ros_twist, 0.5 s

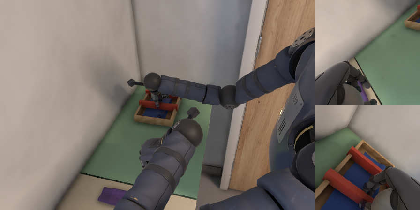R 603 -314 805, 1 -4 -100, 18 -98 4, 7, tips 15 35 124, 23 57 125, 8 57 124, -10 43 56, -22 41 51. L 421 68 884, 0 -9 -100, -100 1 0, 13, tips 15 -27 125, 15 -67 125, 6 -43 74, -10 -40 66, -22 -39 59. Base. Camera 196 466 1444, 38 -71 -59, -90 -43 -6

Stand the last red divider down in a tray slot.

right_twist: {linear: {x: 0.000, y: -0.001, z: 0.017}, angular: {x: 0.00, y: 0.00, z: 0.00}}
right_gripper: {position: 0.000}
right_thumb: {thumb_x: -0.003, thumb_y: -0.010, thumb_z: 0.009}
right_index: {index_x: 0.001, index_y: 0.007, index_z: 0.003}
right_middle: {middle_x: 0.001, middle_y: 0.008, middle_z: 0.007}
right_ring: {ring_x: 0.000, ring_y: 0.000, ring_z: 0.000}
right_little: {little_x: 0.000, little_y: 0.000, little_z: 0.000}
left_twist: {linear: {x: 0.000, y: 0.000, z: 0.000}, angular: {x: 0.00, y: 0.00, z: 0.00}}
left_gripper: {position: 0.013}
left_thumb: {thumb_x: 0.000, thumb_y: 0.000, thumb_z: 0.000}
left_index: {index_x: 0.000, index_y: 0.000, index_z: 0.000}
left_middle: {middle_x: 0.000, middle_y: 0.000, middle_z: 0.000}
left_ring: {ring_x: 0.000, ring_y: 0.000, ring_z: 0.000}
left_little: {little_x: 0.000, little_y: 0.000, little_z: 0.000}
cmd_vel: {linear: {x: 0.000, y: 0.000}, angular: {z: 0.000}}
